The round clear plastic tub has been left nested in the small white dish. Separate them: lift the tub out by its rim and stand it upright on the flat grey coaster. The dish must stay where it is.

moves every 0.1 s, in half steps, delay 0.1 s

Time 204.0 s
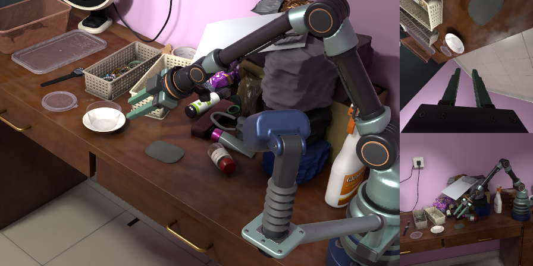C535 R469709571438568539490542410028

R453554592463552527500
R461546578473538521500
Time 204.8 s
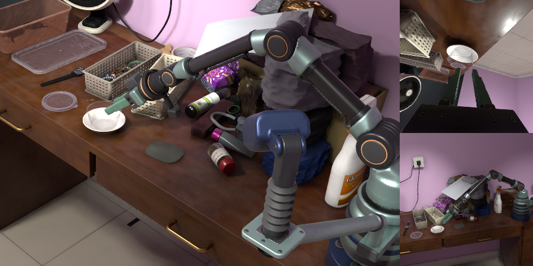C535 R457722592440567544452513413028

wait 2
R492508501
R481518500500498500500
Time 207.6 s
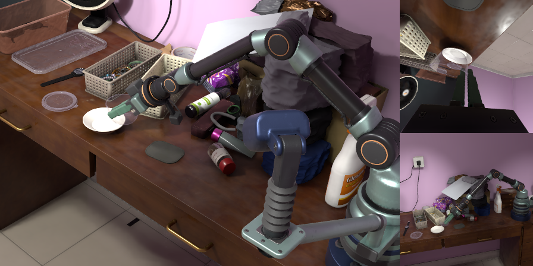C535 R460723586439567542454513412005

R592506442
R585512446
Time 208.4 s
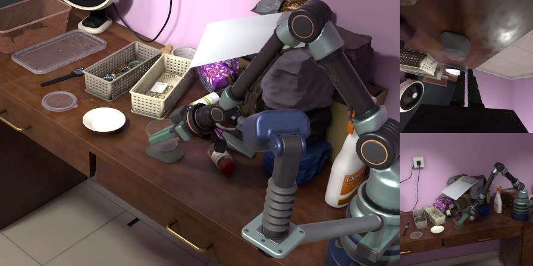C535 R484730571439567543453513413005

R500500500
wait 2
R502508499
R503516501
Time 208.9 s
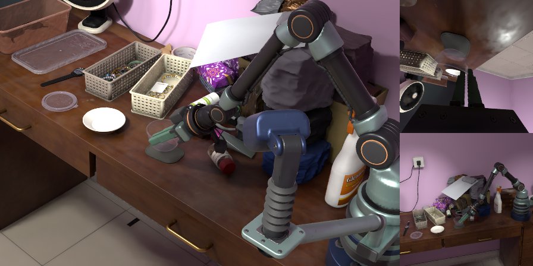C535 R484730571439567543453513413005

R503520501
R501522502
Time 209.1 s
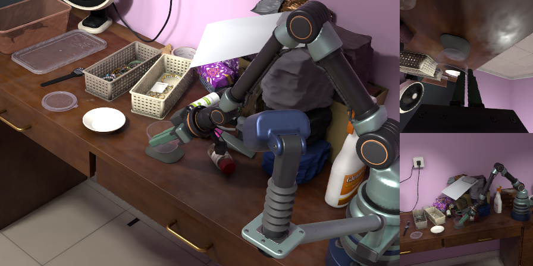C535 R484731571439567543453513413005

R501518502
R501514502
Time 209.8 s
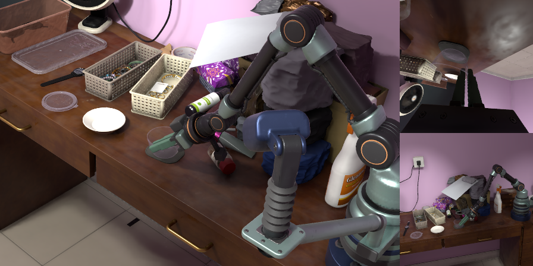C535 R484735572440567543453513413005

hold
R500500500
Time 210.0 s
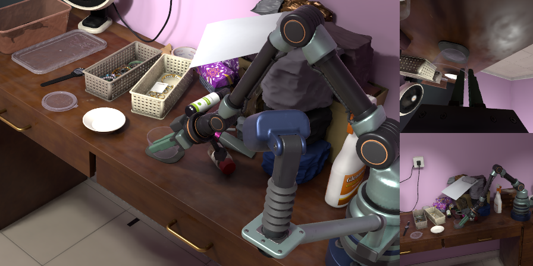C535 R484735571439567543453513413023

hold
R505494496
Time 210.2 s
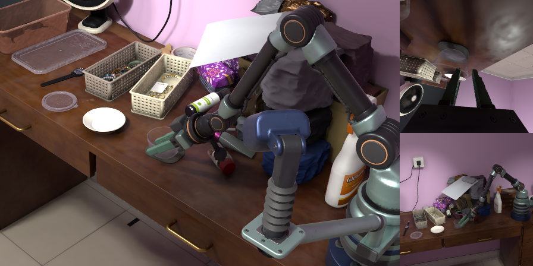C535 R484735571439567543453513413028

R512484492
R520466485
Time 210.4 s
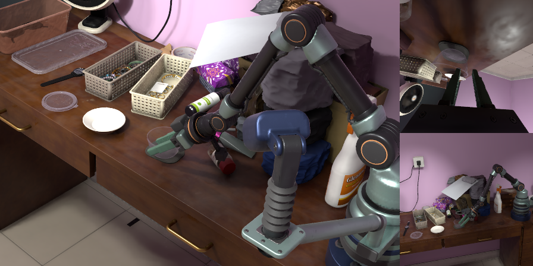C535 R485734571439567543453513413028

R529450480500500500540
R532432477500500500540
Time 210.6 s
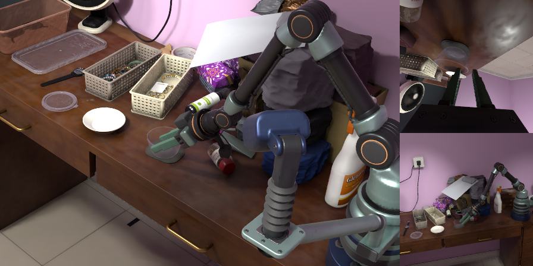C535 R488730569439567543453513413028

R528420478500500500540
R523422482500500500540
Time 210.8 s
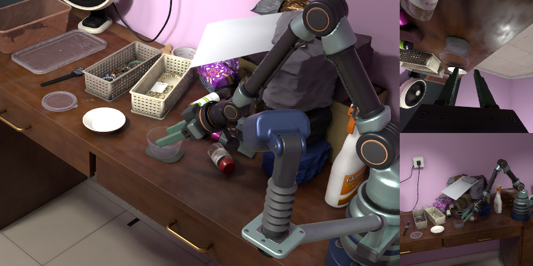C535 R491722567439567543453513413052

R518432485499500498513
R514452491
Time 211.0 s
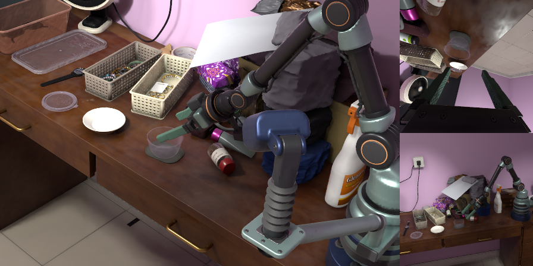C535 R493714565439567543453513413080

R509470495
R504486499
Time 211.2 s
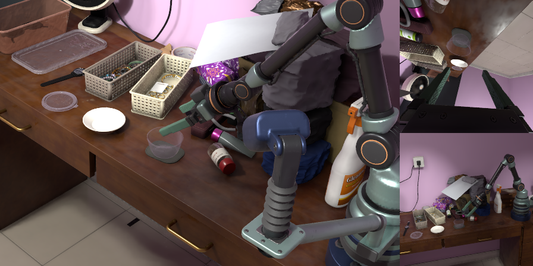C535 R495710564440567543453513413080

hold
hold
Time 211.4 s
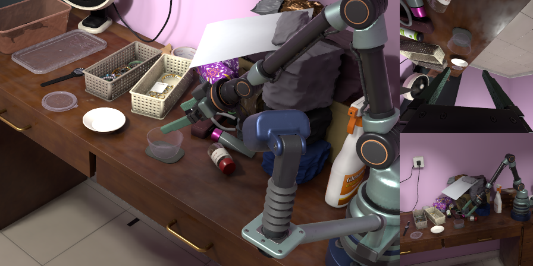C535 R495709564440567543453513413080

hold
hold
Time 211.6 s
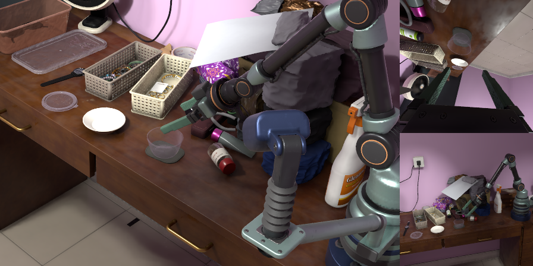C535 R495709564440567543453513413080

hold
hold
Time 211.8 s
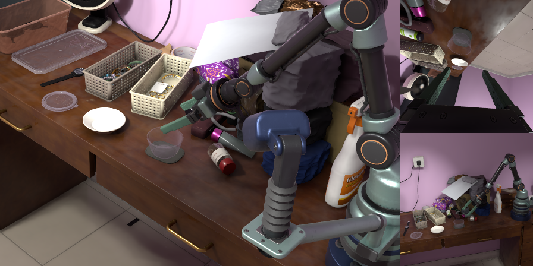C535 R495709564440567543453513413080

hold
hold
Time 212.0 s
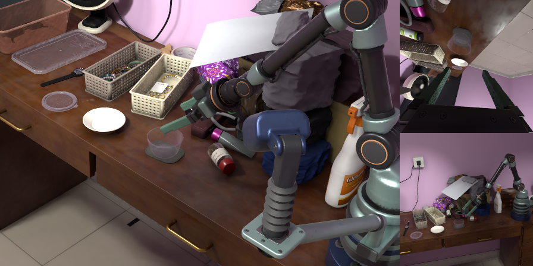C535 R495709564440567543453513413080

hold
hold
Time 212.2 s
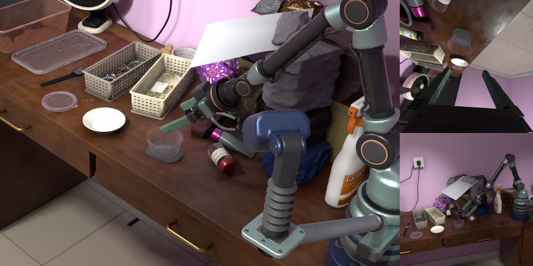C535 R495709564440567543453513413080

done
